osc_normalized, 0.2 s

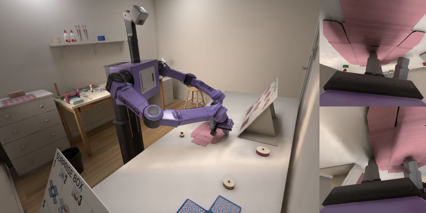R 630 -12 21, 21 51 -84, -96 27 -8, 0. L 540 25 21, -6 -62 -78, 95 -26 14, 0. Camera 666 -904 552, -43 82 -37, 90 43 -9

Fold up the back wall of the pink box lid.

[-0.015, 0.007, 0.040, 0.000, 0.000, 0.000, 0.99, 0.007, -0.001, 0.000, 0.000, 0.000, 0.000, 1.00]
